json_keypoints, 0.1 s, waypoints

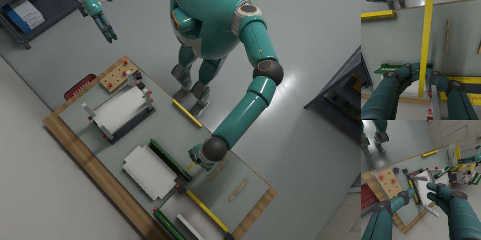R 468 -91 317, 4 60 -80, 28 76 59, 23, tips 0 -21 145, 12 20 147, -12 20 147. L 555 463 166, 4 -13 -99, 11 99 -12, 6, tips 0 15 146, 12 -7 147, -12 -8 146. Base. Camera 736 526 1092, -25 -23 -94, -70 72 1
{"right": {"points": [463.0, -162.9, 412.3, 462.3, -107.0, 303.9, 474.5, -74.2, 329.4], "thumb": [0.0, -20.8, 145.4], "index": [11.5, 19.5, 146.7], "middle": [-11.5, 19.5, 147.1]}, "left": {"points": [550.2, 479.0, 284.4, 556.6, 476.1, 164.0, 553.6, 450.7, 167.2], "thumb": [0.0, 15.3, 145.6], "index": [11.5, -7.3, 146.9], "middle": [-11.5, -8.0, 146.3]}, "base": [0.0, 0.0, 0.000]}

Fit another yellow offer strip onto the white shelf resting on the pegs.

{"right": {"points": [462.3, -161.3, 411.6, 462.1, -105.9, 303.0, 474.0, -72.8, 328.5], "thumb": [0.0, -21.3, 146.2], "index": [11.5, 19.6, 146.6], "middle": [-11.5, 19.6, 147.0]}, "left": {"points": [563.7, 438.9, 324.9, 574.8, 427.5, 205.6, 567.6, 408.5, 208.4], "thumb": [0.0, 0.8, 139.3], "index": [11.5, 4.1, 141.5], "middle": [-11.5, 1.1, 142.3]}, "base": [-0.2, 0.1, -0.001]}
